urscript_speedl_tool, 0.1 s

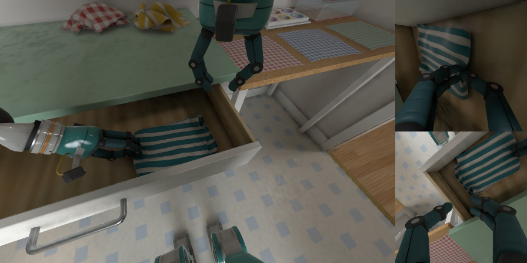R 46 166 223, 0 100 0, -98 0 22, 32, tips 0 -25 144, 12 24 145, -12 24 145. L -173 330 150, 61 77 19, -74 64 -22, 0, tips 0 7 145, 12 -9 146, -12 -9 146. Base. Head -17 57. Camera 1030, 0 84 54, 100 0 0

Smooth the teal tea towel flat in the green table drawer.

speedl(in_tool([0.000, 0.000, 0.000, 0.00, 0.00, 0.00]), a=5) # right
rq_move(200) # right
set_thumb([0.000, 0.079, -0.013]) # right
set_index([0.000, -0.057, -0.011]) # right
set_middle([0.000, -0.057, -0.011]) # right
speedl(in_tool([0.000, -0.007, -0.008, 0.00, 0.00, 0.00]), a=5) # left
rq_move(233) # left
set_thumb([0.000, 0.000, 0.000]) # left
set_index([0.000, 0.000, 0.000]) # left
set_middle([0.000, 0.000, 0.000]) # left
set_base([0.000, 0.000, 0.00])
set_head([0.00, 0.00])
